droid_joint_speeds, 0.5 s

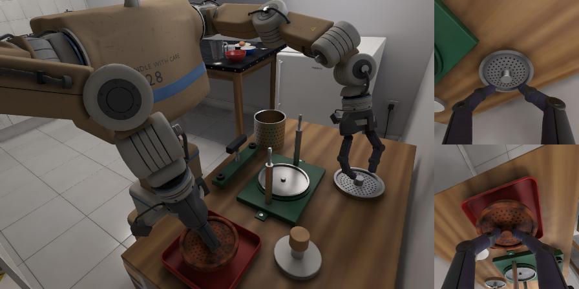R joints 114 43 -120 105 -57 13 -5, 422 -261 65, 8 22 -97, -92 38 1, 15, tips 0 -16 145, 0 16 146. L joints 95 -8 -125 26 -50 30 16, 616 93 49, 30 -22 -93, 58 81 -1, 40, tips 0 29 146, 0 -27 147. Torso joints 455. Base. Camera 640 -469 459, -53 65 -54, 80 59 -9

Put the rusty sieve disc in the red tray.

[-0.04, 0.00, -0.01, -0.01, 0.03, -0.03, -0.01, 1.00, 0.000, 0.000, 0.000, 0.000, 0.000, 0.000, 0.00, 0.00, 0.00, 0.00, 0.00, 0.00, 0.00, 0.69, 0.000, 0.000, 0.000, 0.000, 0.000, 0.000, 0.000, 0.000, 0.000, 0.000]
